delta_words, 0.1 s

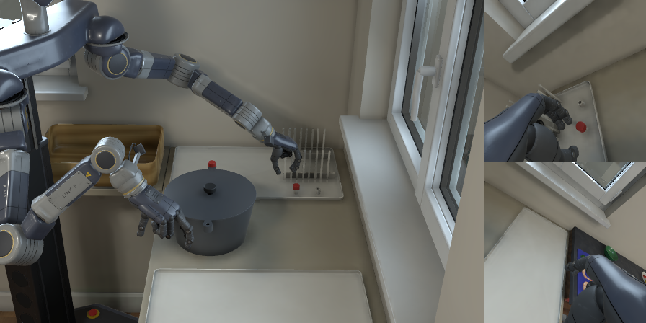R -170 950 1248, 0 100 0, 96 0 -26, 96, tips 15 -13 123, 24 106 124, 6 106 125, -10 40 66, -21 39 60. L 146 1107 1804, 6 100 2, -94 6 -34, 32, tips 15 -23 124, 24 -70 125, 6 -70 126, -10 -40 66, -21 -39 59. Base. Camera 1206, 0 51 86, 100 -1 0

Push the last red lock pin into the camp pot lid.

R right 0t500500500i500500500m500500500r500500500l500500500 L right 27 down 19 away 5 tipaway 0 close 1t500501500i500500500m500500500r500500500l500500500
